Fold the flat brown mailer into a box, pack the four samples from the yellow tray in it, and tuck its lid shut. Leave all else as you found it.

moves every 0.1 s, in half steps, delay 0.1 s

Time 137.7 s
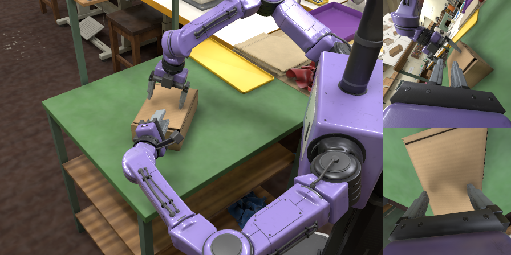C541 R487699512483598504596518477094e565627556 L488683475520508598532594486023e527671354

R500520500
R500514500
hold
hold
hold
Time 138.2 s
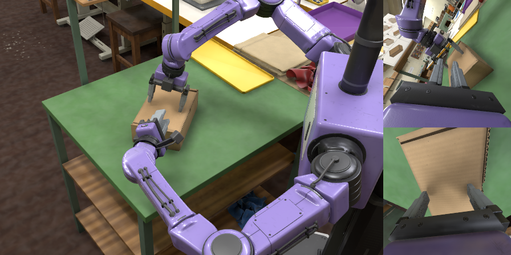C541 R487702512483598504596517477094e564628556 L488683475520508598532594486023e527671354

L500500500
L501498498
hold
L500498500
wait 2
R502472501 L500472500500500500540
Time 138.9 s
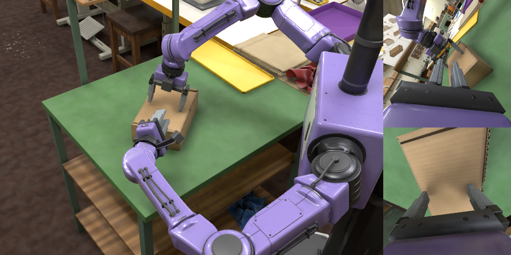C541 R487702512483598504596517477094e564628556 L489683475520508598532594486023e527671354

R503438505 L498446499500500500540
R511410512 L498426490500500500540
R521406519e534468512 L498430483500500500531
R525410523e536472516 L500452484
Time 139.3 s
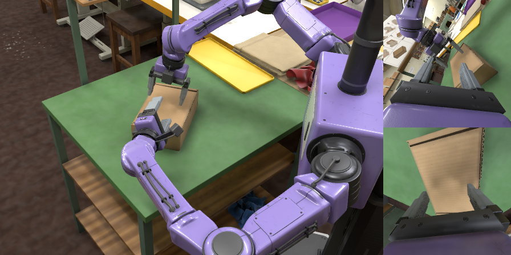C541 R489691514482598504596518477094e569623557 L488673474520508598532594486091e527666353

R523418526 L498478493
R516442518
hold
hold
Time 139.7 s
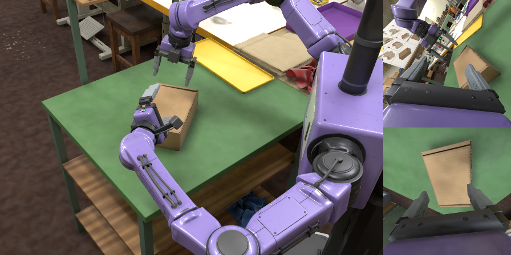C541 R492678518482598504596518477094e574619559 L488669473520508598532594486094e528665352

L500500500
hold
hold
hold
hold
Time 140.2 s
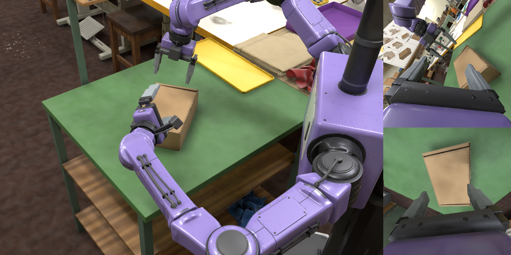C541 R493677518482598504596518477094e574619559 L488669473520508598532594486094e528665352

R502500501 L501500498
hold
R502498501
hold
hold
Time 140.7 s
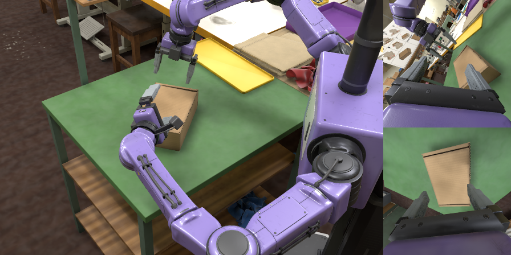C541 R493677518482598504596518477094e574619559 L488669473520508598532594486094e528665352

hold
hold
hold
hold
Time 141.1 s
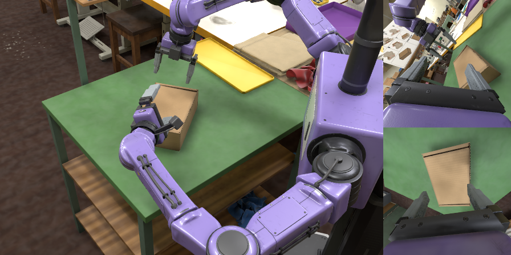C541 R493677518482598504596518477094e574619559 L488669472520508598532594486094e528665352

hold
hold
hold
hold
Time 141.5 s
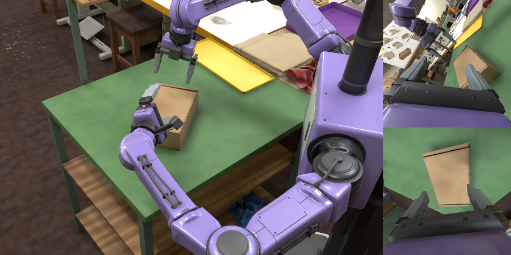C541 R493677518482598504596518477094e574619559 L488669472520508598532594486094e528665352

done
